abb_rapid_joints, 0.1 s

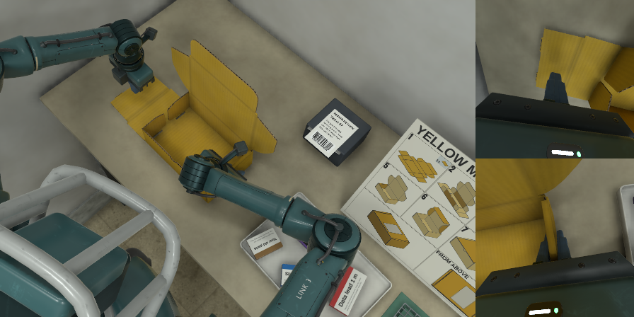R joints 76 13 -97 101 -137 95 -73, 474 -22 27, 52 -20 -83, -29 -96 5, 10. L joints 102 40 -122 76 101 -70 14, 551 308 55, 2 8 -100, -30 -95 -8, 0. Torso joints 400. Base. Camera 63 -200 1072, 39 17 -91, 46 -89 3
T_ROB_R: MoveAbsJ [75.5,12.8,-97.4,100.6,-137.4,94.8,-73.5], vmax, fine, tool0;
T_ROB_R: g_MoveTo 10.4;
T_ROB_L: MoveAbsJ [101.9,40.3,-122.3,75.9,101.1,-70.3,14.1], vmax, fine, tool0;
T_ROB_L: g_MoveTo 0.0;
Set_torso [399.7];
Set_base [0.0,0.0,0.0];

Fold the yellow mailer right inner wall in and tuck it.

T_ROB_R: MoveAbsJ [75.8,18.7,-99.6,107.0,-139.0,95.2,-72.6], vmax, fine, tool0;
T_ROB_R: g_MoveTo 8.8;
T_ROB_L: MoveAbsJ [101.7,40.2,-122.3,75.7,101.1,-70.1,14.1], vmax, fine, tool0;
T_ROB_L: g_MoveTo 0.4;
